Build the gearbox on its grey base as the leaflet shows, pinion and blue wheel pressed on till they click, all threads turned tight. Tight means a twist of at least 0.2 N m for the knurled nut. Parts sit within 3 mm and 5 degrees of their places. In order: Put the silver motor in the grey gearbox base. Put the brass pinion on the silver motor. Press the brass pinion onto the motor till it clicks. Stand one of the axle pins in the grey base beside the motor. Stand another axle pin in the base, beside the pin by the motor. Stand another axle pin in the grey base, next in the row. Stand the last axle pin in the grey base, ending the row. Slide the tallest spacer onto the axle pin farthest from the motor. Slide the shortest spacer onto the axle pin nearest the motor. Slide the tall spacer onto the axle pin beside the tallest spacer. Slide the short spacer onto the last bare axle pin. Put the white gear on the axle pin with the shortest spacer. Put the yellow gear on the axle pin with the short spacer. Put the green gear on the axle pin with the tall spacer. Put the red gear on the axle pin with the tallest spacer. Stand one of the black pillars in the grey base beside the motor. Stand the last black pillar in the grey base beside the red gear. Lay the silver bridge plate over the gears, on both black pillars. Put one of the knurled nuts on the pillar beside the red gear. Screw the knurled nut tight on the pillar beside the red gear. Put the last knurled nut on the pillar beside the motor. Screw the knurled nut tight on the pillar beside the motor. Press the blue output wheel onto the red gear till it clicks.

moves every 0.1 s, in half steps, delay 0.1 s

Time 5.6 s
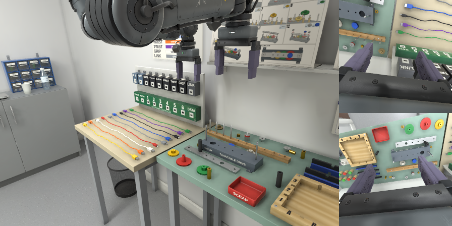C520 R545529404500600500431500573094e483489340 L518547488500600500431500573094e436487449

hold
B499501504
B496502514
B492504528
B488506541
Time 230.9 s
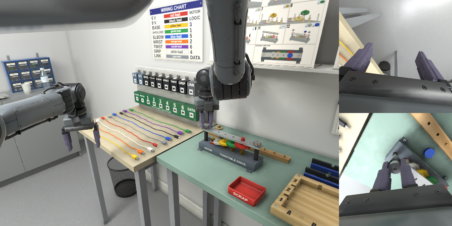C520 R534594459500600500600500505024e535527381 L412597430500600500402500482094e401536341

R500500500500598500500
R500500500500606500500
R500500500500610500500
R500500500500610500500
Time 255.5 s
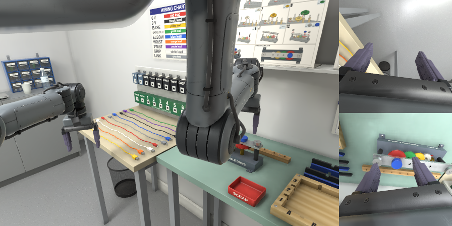C520 R559580420507599514410500545078e514540336 L412597430500600500402500482094e401536341

R485482468516500491500
R491492484510500496500
R498498495
hold
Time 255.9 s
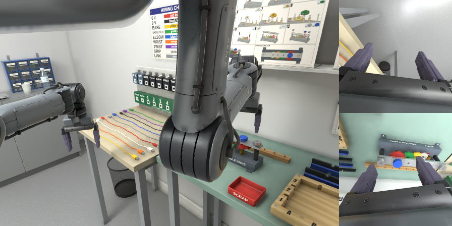C520 R557576415512596525410500545085e508538323 L412597430500600500402500482094e401536341

R499500502
hold
hold
hold
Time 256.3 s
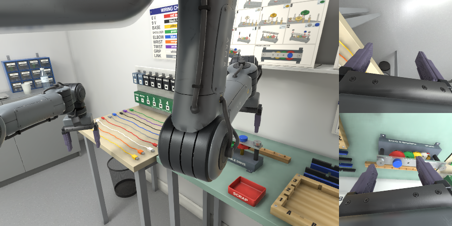C520 R557576415512596525410499545085e508538323 L412597430500600500402500482094e401536341

hold
hold
hold
hold
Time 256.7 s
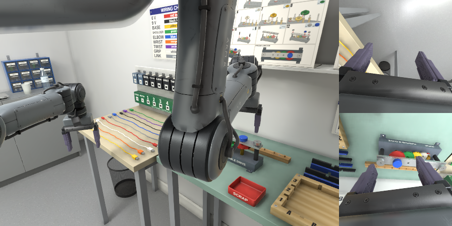C520 R557576415512596525410499545085e508538323 L412597430500600500402500482094e401536341

done
